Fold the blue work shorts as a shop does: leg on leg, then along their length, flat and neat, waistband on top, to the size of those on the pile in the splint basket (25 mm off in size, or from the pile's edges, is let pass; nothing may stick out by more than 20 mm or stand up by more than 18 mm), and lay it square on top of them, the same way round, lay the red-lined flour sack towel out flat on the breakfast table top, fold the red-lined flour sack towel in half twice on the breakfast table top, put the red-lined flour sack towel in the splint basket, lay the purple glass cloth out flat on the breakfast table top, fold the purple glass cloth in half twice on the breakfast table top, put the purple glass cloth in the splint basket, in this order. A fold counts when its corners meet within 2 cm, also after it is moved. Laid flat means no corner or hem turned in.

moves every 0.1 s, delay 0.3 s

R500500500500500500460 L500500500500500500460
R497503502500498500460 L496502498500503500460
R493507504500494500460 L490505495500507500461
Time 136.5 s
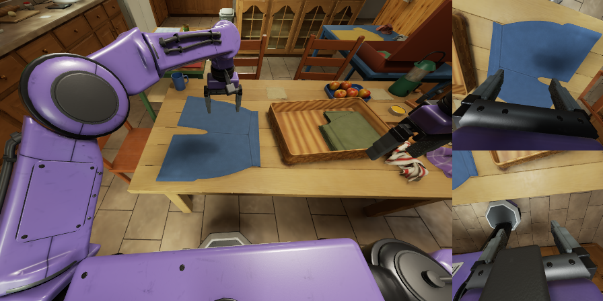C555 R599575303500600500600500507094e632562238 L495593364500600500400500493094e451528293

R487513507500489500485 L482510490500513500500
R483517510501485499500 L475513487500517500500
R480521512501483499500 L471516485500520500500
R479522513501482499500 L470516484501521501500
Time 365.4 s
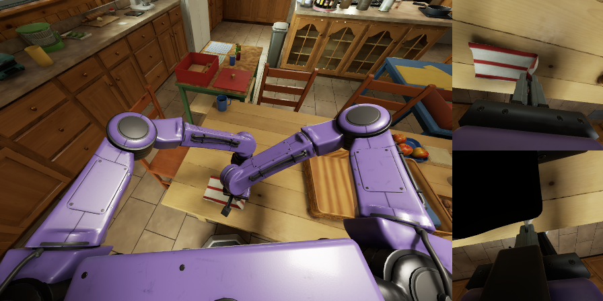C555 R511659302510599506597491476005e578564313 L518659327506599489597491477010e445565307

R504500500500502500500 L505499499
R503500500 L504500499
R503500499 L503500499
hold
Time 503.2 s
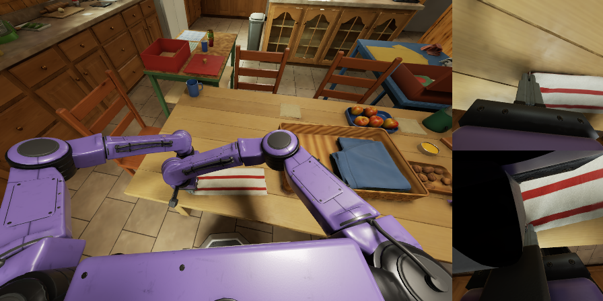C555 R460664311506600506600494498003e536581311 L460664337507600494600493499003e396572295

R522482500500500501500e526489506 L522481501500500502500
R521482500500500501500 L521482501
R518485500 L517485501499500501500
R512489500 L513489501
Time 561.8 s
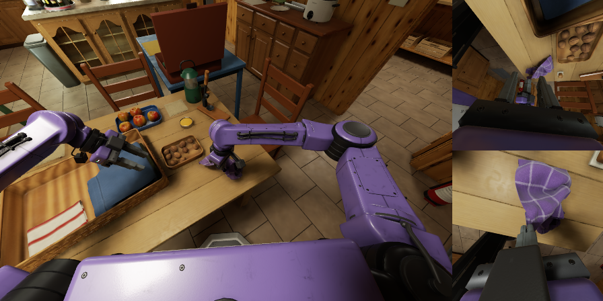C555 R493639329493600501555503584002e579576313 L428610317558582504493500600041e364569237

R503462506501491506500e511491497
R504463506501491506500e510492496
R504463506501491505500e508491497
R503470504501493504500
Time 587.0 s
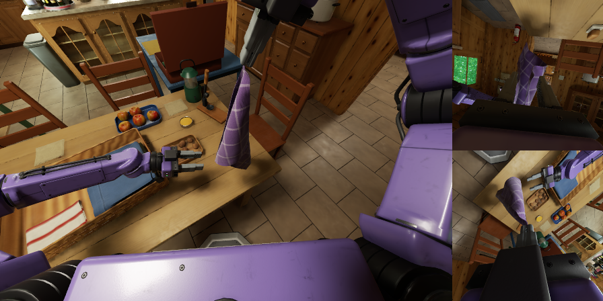C555 R507532327469594515405470491002e586535302 L477615322592531524475500597041e368565258

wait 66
L503499502
L507498505501499499500
L511498508501499498500
L513498510501499497500
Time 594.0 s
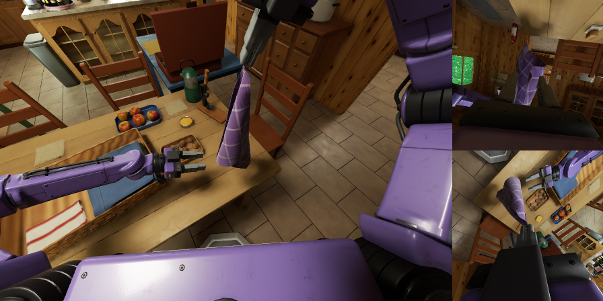C555 R507532327469594515405470491002e586535302 L478616322592531526473500596041e368566259

R500500500500499500500 L514498510501499497500
L515498510501499497500
L515499510
L516500509
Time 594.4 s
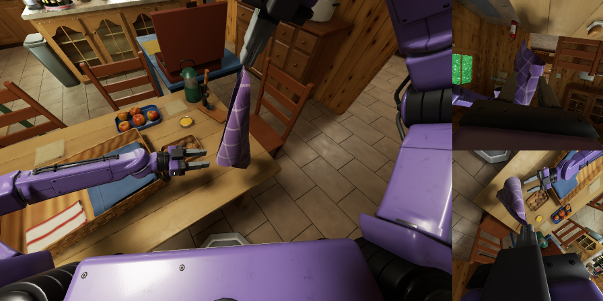C555 R507532327469594515405470491002e586535302 L482615325592528527472500596041e370567262

L516502508500499499500
L517503506
L517505505
L516505504
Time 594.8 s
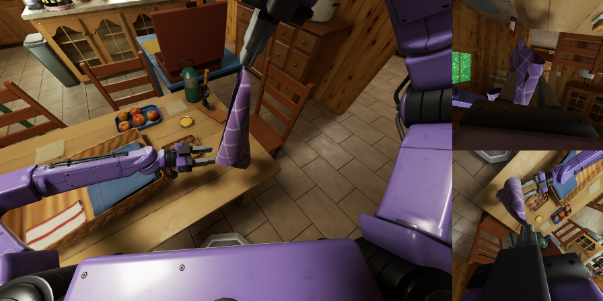C555 R507532327469594515405471490002e586535302 L487615329592526528471500596041e372570267

L513505502
L509504501
hold
hold
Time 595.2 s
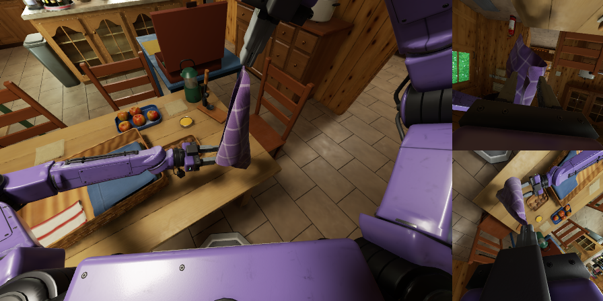C555 R507532327469594515405471490002e586535302 L493616330592525528471500596041e375573273

L500500500
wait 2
L500500500500500500492
hold
L500500500500500500492
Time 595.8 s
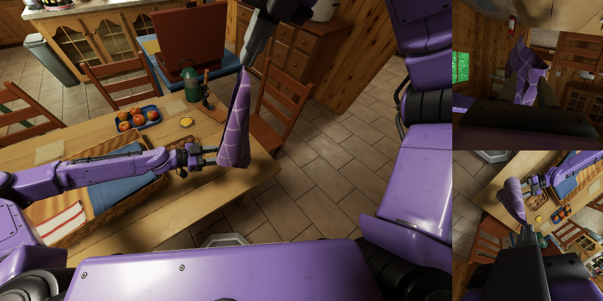C555 R507532327469594515405470490002e586535302 L495617331592525528471500596041e376575274

hold
L500500500500500500492
hold
L500500499500500500493
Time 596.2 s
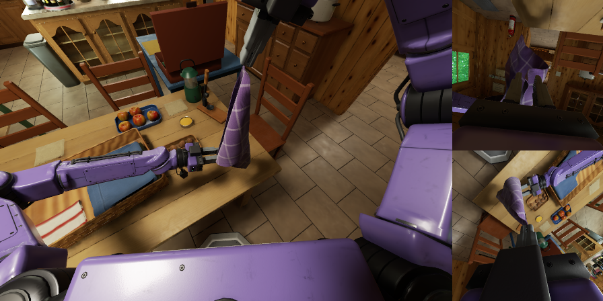C555 R507532327469594515405470490002e586535302 L495617331592525528471500596025e376575274

hold
L500499500500500500496
hold
L500500500500500500497
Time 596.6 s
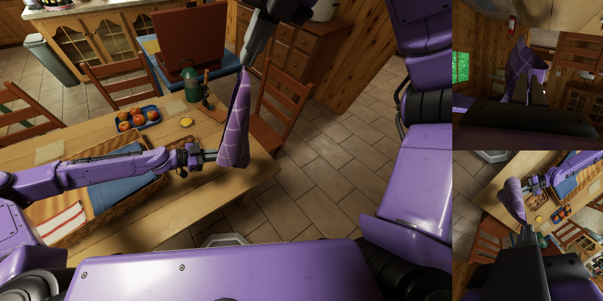C555 R507532327469594515405470490002e586535302 L495617331592525528471500596010e376575274

hold
hold
hold
hold
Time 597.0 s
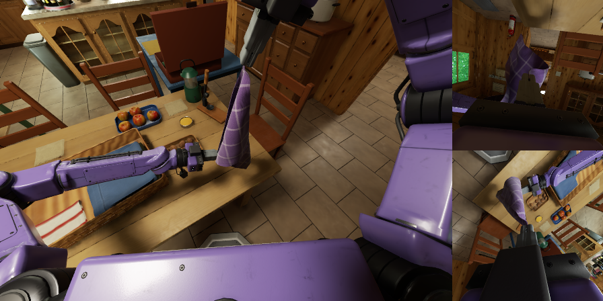C555 R507532327469594515405470490002e586535302 L495617331592525528471500596002e376574274

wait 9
R502501501501499500500 L494498499500501503500
R504502502501497500500 L487496497499502506500
R507503504502494501500 L478492496498503510500
R509504504502493501500e509507499 L473490495497504513500
R510505505502492501500e511507498 L470488495496505514500
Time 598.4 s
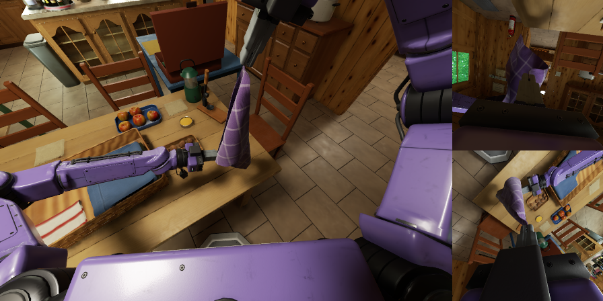C555 R507532327469594515405471490002e586535302 L494617330592526528471500596002e376574274

R511507504502491501500e512507498 L469487494496505515500
R511507503502491501500 L469486494496505516500
R511508502502491501500 L470485493496505517500
R512509502502490501500e513512498 L471484494496504517500
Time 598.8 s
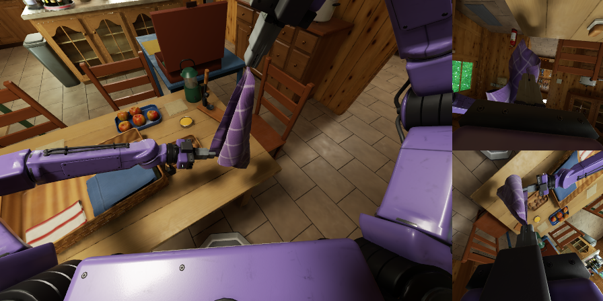C555 R510534329467593515406470483002e588537302 L486614329589539524475499597002e375557271

R514510500502489501500e516511496 L472482494497504517500
R515511499502489502500e518511494 L473480495497504517500
R516511497502489502500e518514495 L474479495497504517500
R516512496502490502500e516517496 L475479494497504518500
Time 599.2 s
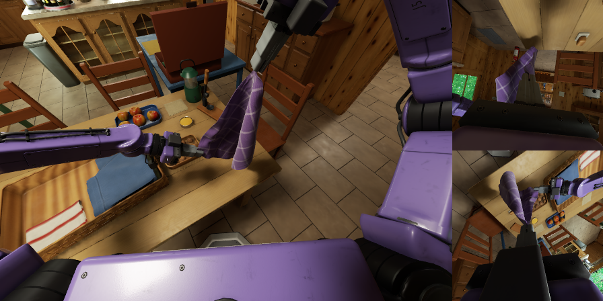C555 R514537330465593513409469471002e593541302 L475609326582555517480500598002e379538265

R515513495502489501500e517516494 L476478494497504518500e527462480
R514515495501489501500e518513492 L478478494497504518500e529465481
R513516495501489501500 L481479494497504517500
R513519496501489501500 L483481493498504517500e521479486
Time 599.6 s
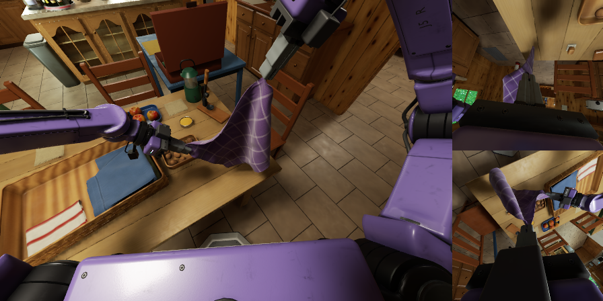C555 R518540330461592511414468460002e599546300 L467603325571569512483500599002e386523257

R512521496501489500500 L485482493498503517500e507492490
R511523497501489500500 L486482494498503518500e497501494
R509524496501489499500e513515492 L486481496498503518500e495504498
R508525496501489499500e514512490 L487481496498503518500e500500500
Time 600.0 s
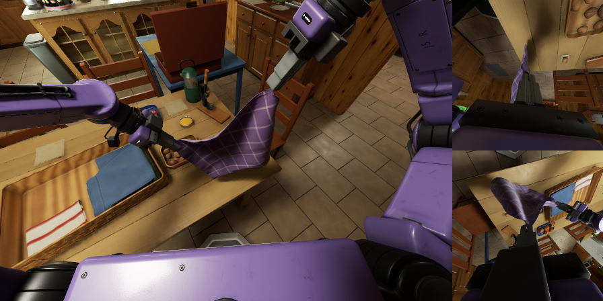C555 R524546328458591507421468448002e605551298 L459595322554584507488500599002e395513251

R508524496501489500500 L488480496499502517500e505496500
R507524496501490500500 L491479495499502517500e508494501
R506523496501491500500 L492477496499501517500e511493501
R505523497501492500500 L493476497498501518500e514492503
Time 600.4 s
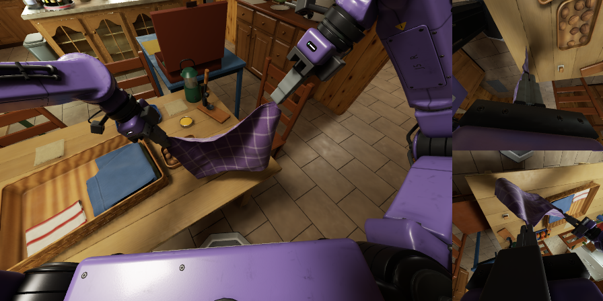C555 R527554326458591503429469437002e609557295 L454588320535594503492500600002e394513249

R504522497501493500500e508510492 L493476497499500517500e516491503
R503518498500494500500e508505492 L495480497499500514500e514492502
R502513498500495500500e506500493 L497485498499500510500e510493501
R501506499 L498491499
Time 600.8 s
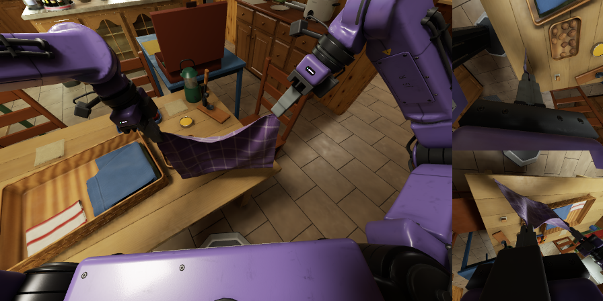C555 R530563325458591499436470429002e612562293 L451580319515599501493500600002e397510249

hold
L499500500
hold
hold
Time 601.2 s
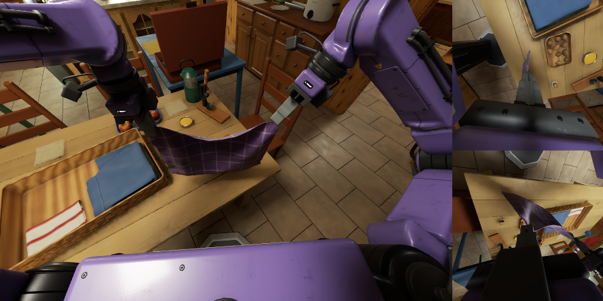C555 R530568325458591497441470425002e615564291 L449574318501600500493500600002e401508250

hold
hold
hold
hold
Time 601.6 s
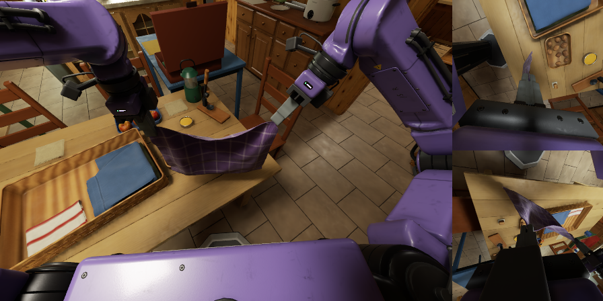C555 R531568325458591497441470425002e615564290 L449574318501600500493500600002e402508250

hold
hold
hold
hold
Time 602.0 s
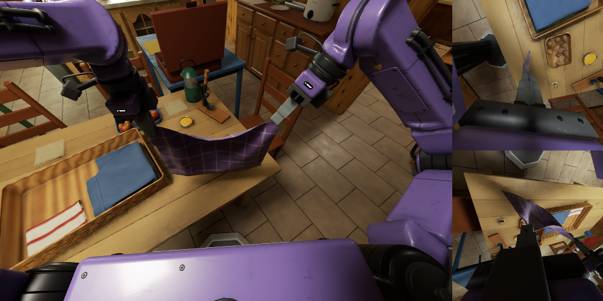C555 R531568325458591497441470425002e615564290 L449574318501600500493500600002e402508250

hold
hold
hold
hold
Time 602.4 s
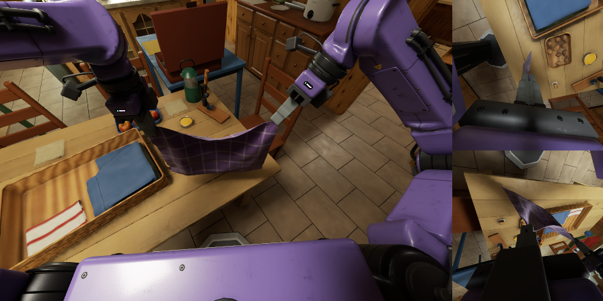C555 R530568325458591497441470425002e615564291 L449574318501600500493500600002e402508250

hold
hold
hold
hold
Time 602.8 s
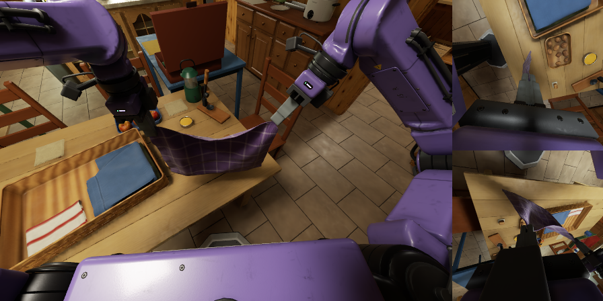C555 R530568325458591497441470425002e615564291 L449574318501600500493500600002e402508250

hold
hold
hold
B500500499
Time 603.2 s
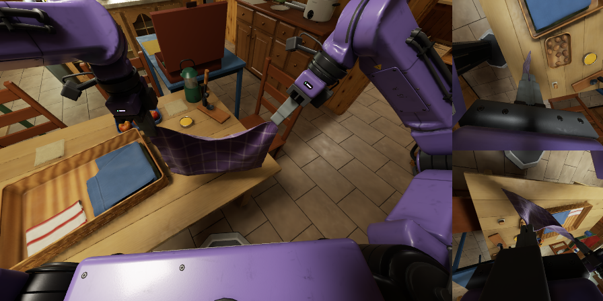C555 R531568325458591497441470425002e615564291 L449574318501600500493500600002e402508250

B498500493
B497500484
R500500499501500500500 B495500474
B493500465
R502500499 B491500457
L501499499 B489500449
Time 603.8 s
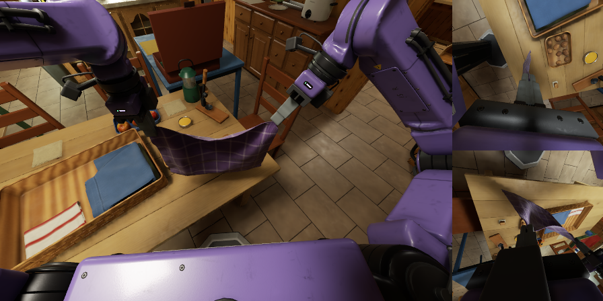C555 R531569325458591496441470425002e615564290 L449574318501600500493500600002e402508250

L501499500 B488501442
B486501435
L501500500 B485501428
B484501424
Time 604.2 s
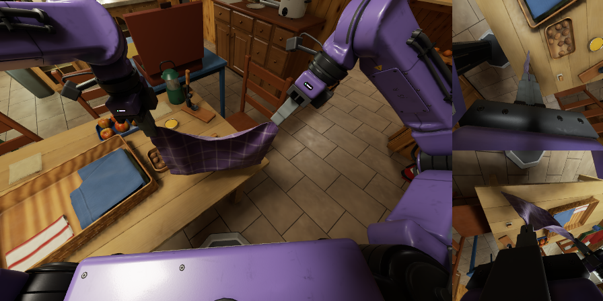C555 R531569324458591497441470425002e615564290 L449574318501600500493500600002e402508250

R501500499500501500500 B484501419
B483501416
L500500500500501500500 B482502412
B481502410
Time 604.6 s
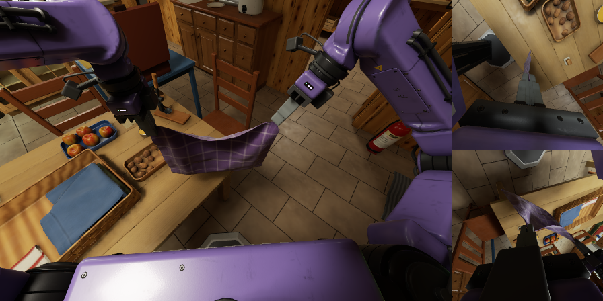C555 R531569324458591497441470425002e615564290 L449574318501600500493500600002e402508250

L501499499 B481502409
B481502410
B481502410
B482502412
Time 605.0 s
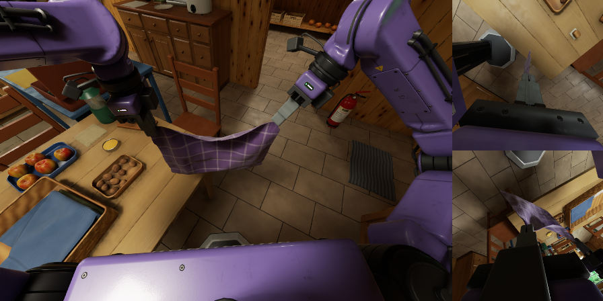C555 R531569324458591497441470425002e618564285 L449574319501600500493500600002e403508252

B482502415
B501500507
hold
R495501502 L495501502
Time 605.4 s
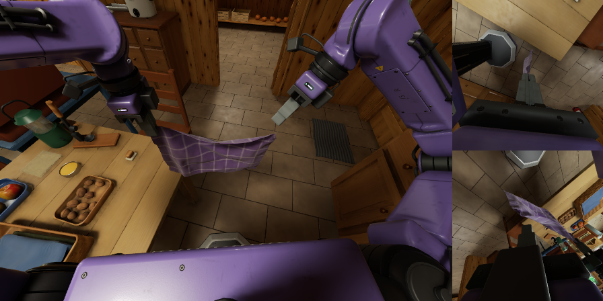C555 R531569324458591497441470425000e617564285 L450574319500600500493500600002e403508252

L487506509
R497500502 L497502502
hold
hold
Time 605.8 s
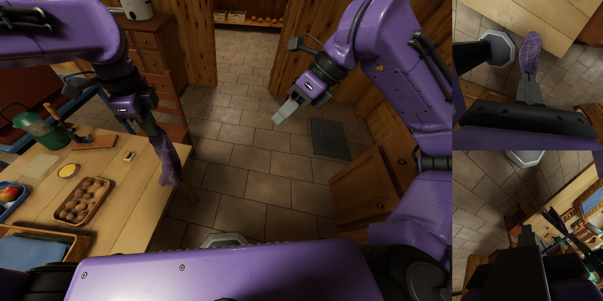C555 R530569325457590498441470425000e614564291 L449574319500600501493499600002e401508251

hold
hold
hold
hold
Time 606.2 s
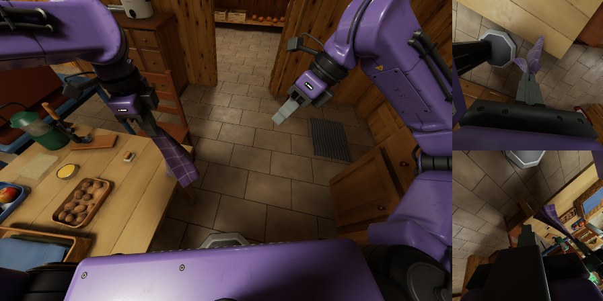C555 R531568325457590498441470425000e614564291 L449574319500600500494500600002e400508251

hold
hold
hold
hold
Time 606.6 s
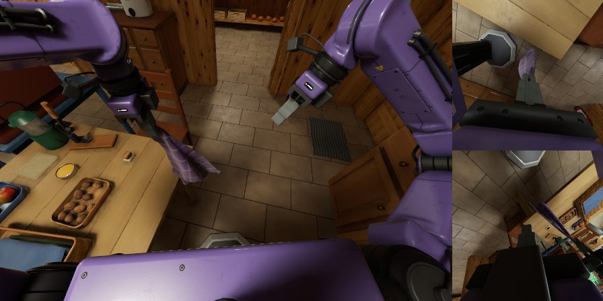C555 R531569324458591497440470425000e616564289 L450574318501600500494500600002e403508250

hold
hold
hold
hold
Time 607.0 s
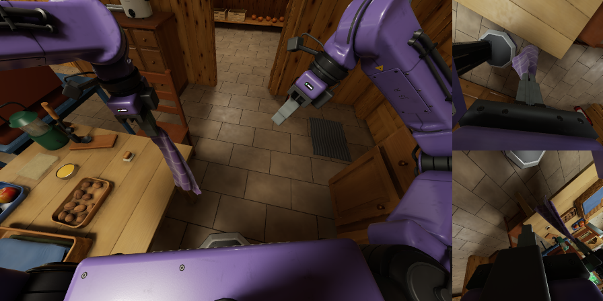C555 R531569324458591498441470425000e615564290 L450574319500600500494500600002e402508250

hold
hold
hold
hold
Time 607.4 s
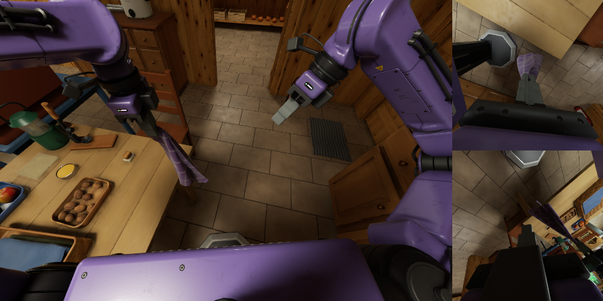C555 R531569324458591498441470425000e615564290 L450574319500600500494500600002e402508250

hold
hold
hold
hold
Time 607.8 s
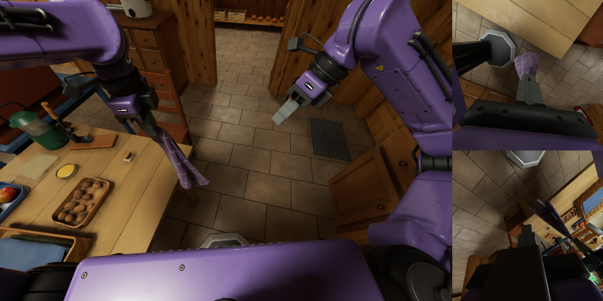C555 R531569324458591498441470425000e615564290 L450574319501600500494500600002e402508250

hold
hold
hold
hold
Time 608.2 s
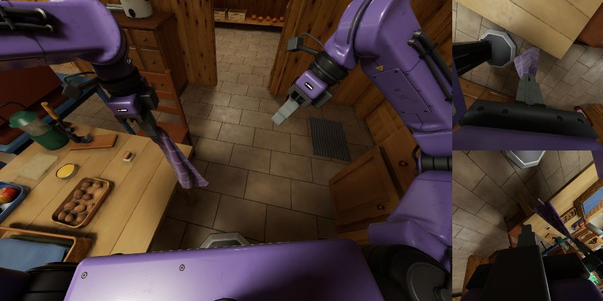C555 R531569324458591498441470425000e615564290 L450574319501600500494500600002e402508250

hold
hold
hold
hold
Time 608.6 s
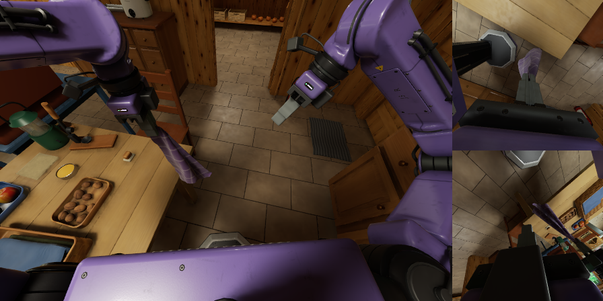C555 R531569324458591498441470425000e615564290 L450574319501600500494500600002e402508250

hold
hold
hold
hold
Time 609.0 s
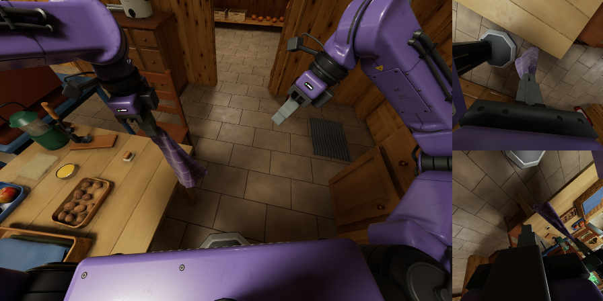C555 R531569324458591498441470425000e615564290 L450574319501600500494500600002e402508250

hold
hold
hold
hold
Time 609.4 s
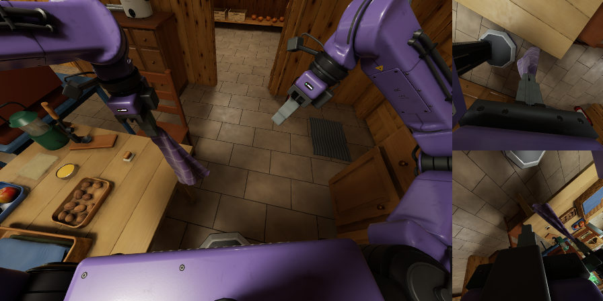C555 R531569324458591498441470425000e615564290 L450574319501600500494500600002e402508250

hold
hold
hold
hold
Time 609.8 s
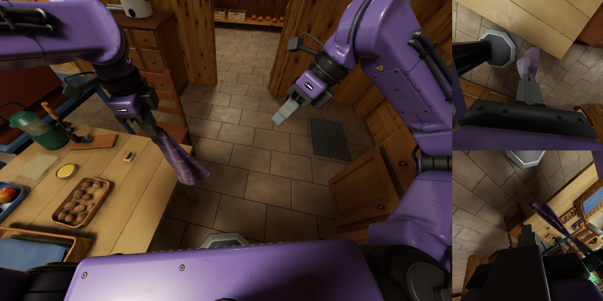C555 R531569324458591498441470425000e615564290 L450574319501600500494500600002e402508250

hold
hold
hold
hold
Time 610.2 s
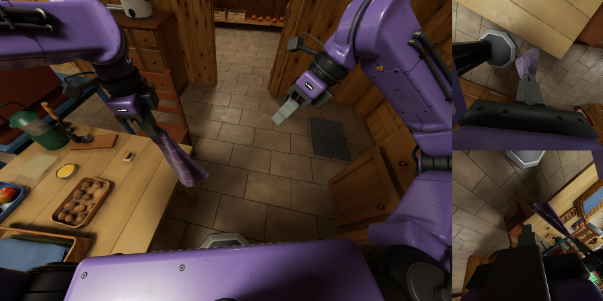C555 R531569324458591498441470425000e615564290 L450574319501600500494500600002e402508250

hold
hold
hold
hold
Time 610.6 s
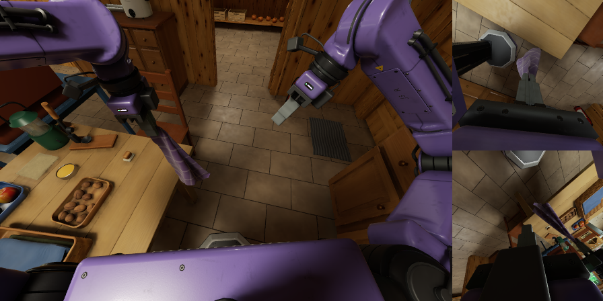C555 R531569324458591498441470425000e615564290 L450574319501600500494500600002e402508250

hold
hold
hold
hold
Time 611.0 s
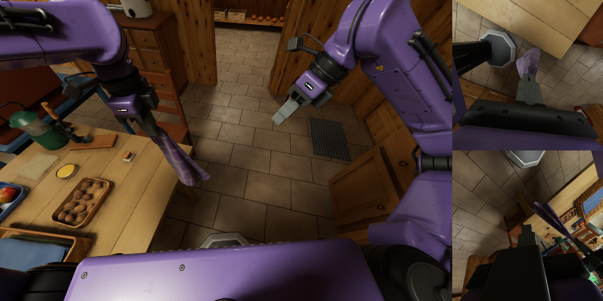C555 R531569324458591498441470425000e615564290 L450574319501600500494500600002e402508250

hold
hold
hold
hold
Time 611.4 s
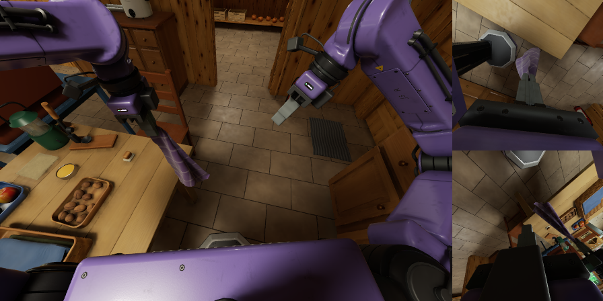C555 R531569324458591498441470425000e615564290 L450574319501600500494500600002e402508250

hold
hold
hold
hold
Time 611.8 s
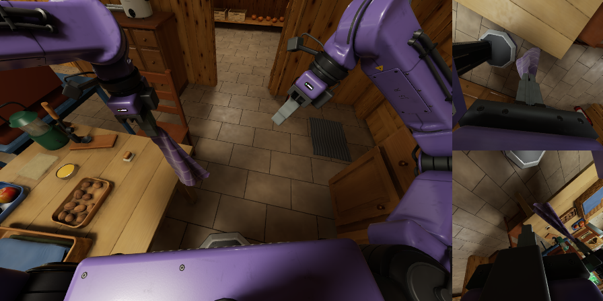C555 R531569324458591498441470425000e615564290 L450574319501600500494500600002e402508250

hold
R501503500498504501540 L501497500
R501507500495508502500 L503494500e497502502
R502512500491513503500 L505490501501500499500e495504503
R502514500489516503500 L506488501e494504504
R502516501487518504500 L505487501501500499500e495503503
R502516501487518504500 L506487501501500499500e497503503
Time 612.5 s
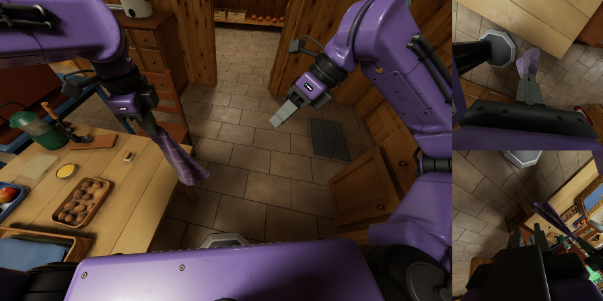C555 R531570324456590497437467430040e616564289 L450573319501600500494500600002e402508250

R502516501487518504500 L506487501e497503503
R502516500488518504500 L506487501501500498500e498503503
R501516500488519504500 L506487501e497502504
R501516500488519504500 L506487501501500498500e498502504
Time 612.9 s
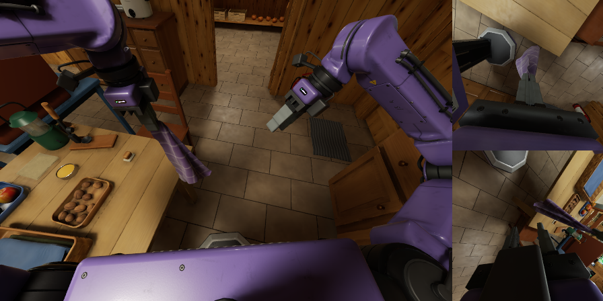C555 R532575325451587493426455450040e619566286 L452569319502600501493499600002e400509252

R500515501487518504500 L506487501e499502505
R500515501487518504500 L506488501501500499500e499503504
R500516501487518504500 L507487501501500499500e499502505
R500516501488518504500 L507488501e499502505
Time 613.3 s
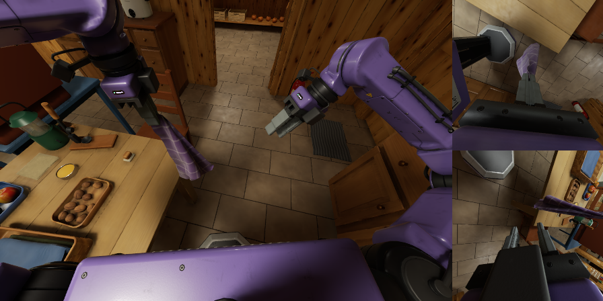C555 R532581325446584492420445476040e622569282 L454564319504600502493498600002e399510253

R500515501488518504500 L507487501501500498500e500502505
R500515501488518504500 L506488501e500502505
R500515500487519504500 L506487501e500502504
R500515500487518504500 L506487502501500499500e501501505
